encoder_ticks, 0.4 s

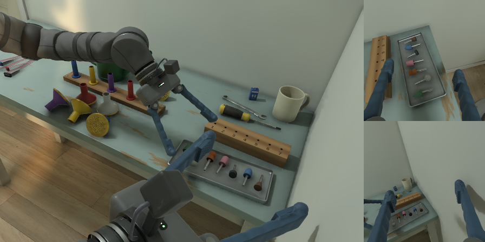R joints 15 76 -28 137 6 -39 -91, 555 -266 1096, 94 33 -11, 33 -94 -4, 124. L joints 47 31 -53 99 -139 65 -43, 623 15 906, 43 -62 -66, -90 -34 -27, 124. Camera 380 -441 1359, 33 71 -63, 93 -37 7
2215,2910,1735,3608,2116,1606,1014,124,2579,2398,1448,3172,463,2788,1558,124

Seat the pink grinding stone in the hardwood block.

2214,2911,1736,3607,2114,1611,1014,124,2597,2313,1430,3115,357,2852,1676,124
